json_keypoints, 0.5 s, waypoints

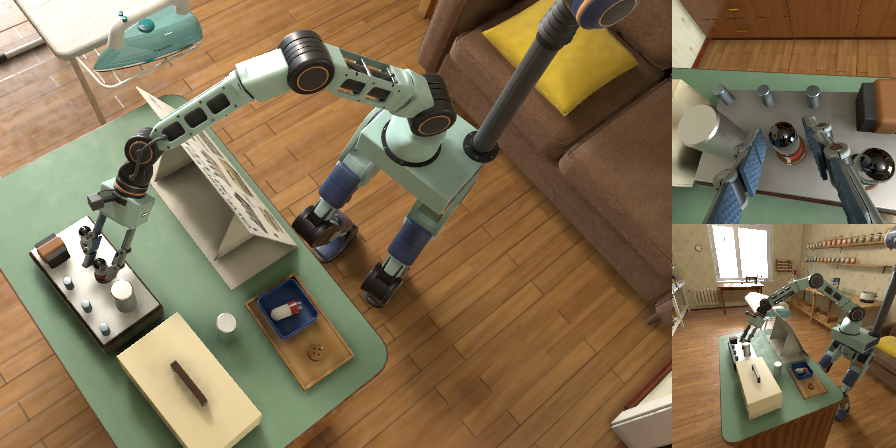R 735 -293 124, 65 13 -75, 19 -98 -1, 44. Camera 986 271 1511, -43 -17 -89, -63 76 16
{"arm": {"points": [657.1, -309.2, 213.7, 729.1, -261.6, 124.3, 741.4, -324.9, 123.8]}}

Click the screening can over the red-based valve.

{"arm": {"points": [637.8, -301.8, 266.2, 710.7, -255.3, 177.0, 722.1, -318.8, 176.5]}}
